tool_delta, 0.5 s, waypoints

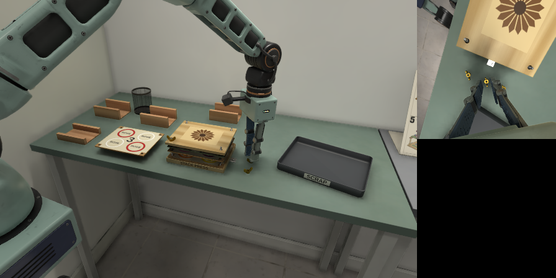R 132 441 679, 0 100 0, -33 -1 94, 23. Base. Camera 478, 1 51 86, 100 -1 0

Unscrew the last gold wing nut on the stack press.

R532512421501500513500 B500500500
